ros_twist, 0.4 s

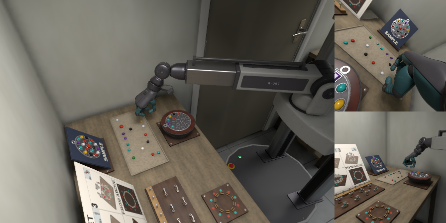R 756 -211 71, -4 -1 -100, 97 26 -4, 6, tips 18 30 104, 18 66 105, 6 36 86, -8 32 78, -18 31 69. Base. Camera 882 548 828, -21 -69 -69, -96 29 0

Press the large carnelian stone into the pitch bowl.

twist: {linear: {x: 0.224, y: -0.044, z: -0.063}, angular: {x: 0.01, y: -0.04, z: 0.01}}
gripper: {position: 0.006}
thumb: {thumb_x: 0.000, thumb_y: 0.000, thumb_z: 0.000}
index: {index_x: 0.000, index_y: 0.000, index_z: 0.000}
middle: {middle_x: 0.000, middle_y: 0.000, middle_z: 0.000}
ring: {ring_x: 0.000, ring_y: 0.000, ring_z: 0.000}
little: {little_x: -0.001, little_y: 0.002, little_z: 0.003}
cmd_vel: {linear: {x: 0.000, y: 0.000}, angular: {z: 0.000}}
